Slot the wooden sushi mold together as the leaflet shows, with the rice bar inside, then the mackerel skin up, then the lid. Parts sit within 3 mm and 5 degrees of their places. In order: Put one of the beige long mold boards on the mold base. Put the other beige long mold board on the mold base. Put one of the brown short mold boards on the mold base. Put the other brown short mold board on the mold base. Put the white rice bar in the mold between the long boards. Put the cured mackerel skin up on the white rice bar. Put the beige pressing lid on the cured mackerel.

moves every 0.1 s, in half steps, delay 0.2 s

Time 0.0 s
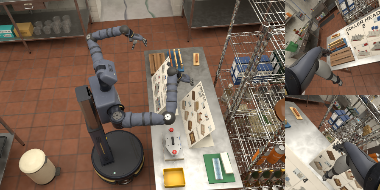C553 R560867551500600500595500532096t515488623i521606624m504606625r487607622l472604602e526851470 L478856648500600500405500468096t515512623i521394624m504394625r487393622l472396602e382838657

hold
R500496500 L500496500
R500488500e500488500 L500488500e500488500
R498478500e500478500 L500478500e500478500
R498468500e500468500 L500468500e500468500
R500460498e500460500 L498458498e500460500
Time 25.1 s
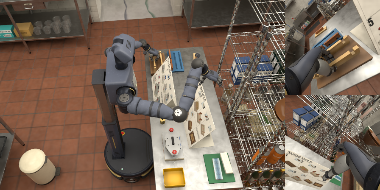C553 R594817512500600500600500503096t515488623i521606624m504606625r487607622l472604602e538801444 L509920671497600497400496497016t515467624i522435624m502436623r490460566l479461560e417860637

L524438496i501502500m502501501
L555448491500500498500m502501500
L583468486502498498500
L597486483502498498500
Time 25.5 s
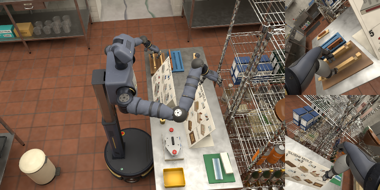C553 R594817512500600500600500503096t515488623i521606624m504606625r487607622l472604602e538801444 L512909671497600497400497497025t515473624i523433625m505433625r490460566l479461560e417857640

L599500483502498498500
L597508483502498498500
L591514484502498496500
L575528485502498496500
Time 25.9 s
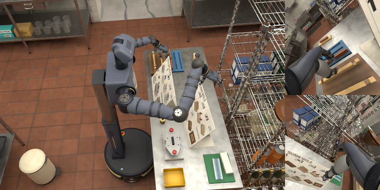C553 R594817512500600500600500503096t515488623i521606624m504606625r487607622l472604602e538801444 L536907667498600499400498496025t515473624i523434625m506433625r490460566l479461560e436858649

L555542489
L532542493
L514534497
L502518498
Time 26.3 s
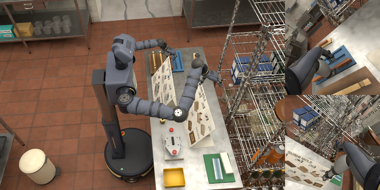C553 R594817512500600500600500503096t515488623i521606624m504606625r487607622l472604602e538801444 L548914665499600499400499495025t515473624i523434625m506433625r490460566l479461560e446861649

L498506498
hold
hold
L502514500502500500500t500497500i500502500m500502500
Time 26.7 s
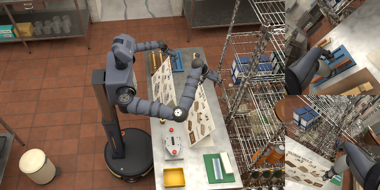C553 R594817512500600500600500503096t515488623i521606624m504606625r487607622l472604602e538801444 L549917664500600499400500495025t515473624i523434625m506433625r490460566l479461560e448863648

L502528498t500494499l500500499
L502534498t500498500l500501500
L502532500t500494498i500502499m500503499r500499499l500500499
L500530500t500502500i500499500m500499500r500499500l501500500
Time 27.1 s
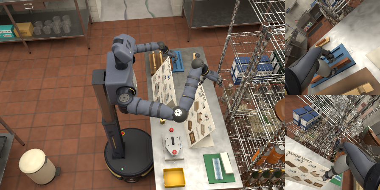C553 R594817512500600500600500503096t515488623i521606624m504606625r487607622l472604602e538801444 L549921664500600500400500495019t515469624i523435625m506435625r490460566l479461559e448864647

L498526498t500496499i500502500m500502500r500500499l500500499
L500514500t501492498i499504499m500504499r500500497l500500498
Lt501489497i499506498m500505498l501500497
Lt500505502i500498501m500498501r500500502l501500501
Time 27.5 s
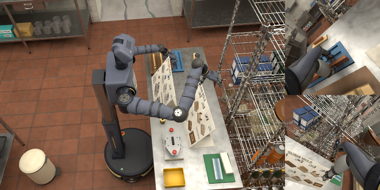C553 R594817512500600500600500503096t515488623i521606624m504606625r487607622l472604602e538801444 L549927664500600500400500495015t515467623i523437625m506436625r490460565l479461559e450866645

Lt499509503r500500502
Lt499510503i501496502m500497502r500500502l500500502
Lt500504500i501499500m500499500r500500501l500500501
Lt501494500i498503500m498504500
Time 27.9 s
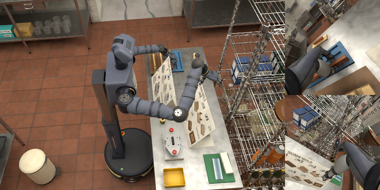C553 R594817512500600500600500503096t515488623i521606624m504606625r487607622l472604602e538801444 L550927664500600500400500495020t515471625i523436626m506436625r490460565l479461559e450866645

Lt502485498i497510497m498510496
Li498510497m498510495
Lt501488497i499510496m500510495
Lt502482495i500510496m500510495
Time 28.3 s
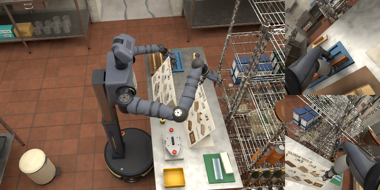C553 R594817512500600500600500503096t515488623i521606624m504606625r487607622l472604602e538801444 L550927664500600500400500495008t516465625i521441624m504442623r490460566l479461560e450866645

Lt502481494i499510496m500509495
Li499510496m500509495
L500500500
hold
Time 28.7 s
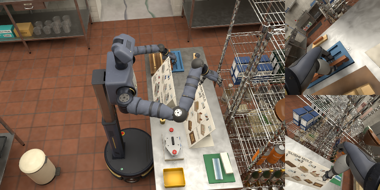C553 R594817512500600500600500503096t515488623i521606624m504606625r487607622l472604602e538801444 L549927664500600500400500495007t516465625i521443624m503443623r490460566l479461560e450866645

Lm502509495
hold
hold
L500486500
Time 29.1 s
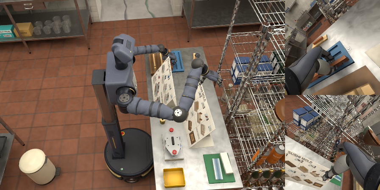C553 R594817512500600500600500503096t515488623i521606624m504606625r487607622l472604602e538801444 L549928664500600500400500495007t516465625i521443623m505443622r490460566l479461560e450866645

L500470500
L501452506
L497440512
L494424519500504500500
